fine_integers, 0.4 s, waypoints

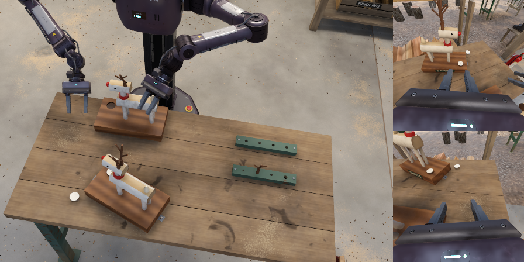R 531 -223 128, 80 17 -58, 21 -98 0, 58. L 584 84 289, 73 -37 -57, -45 -89 0, 28. Base. Camera 1480 345 1547, -55 -3 -83, -15 99 6
53103,-22266,12766,-26889,-2813,-13946,5763,58355,8450,28864,25395,-6121,13205,2823,0,0,0

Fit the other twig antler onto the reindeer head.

52948,-22241,12877,-26879,-2839,-13977,5763,58195,8478,28991,25374,-6103,13244,2823,5326,-6308,4
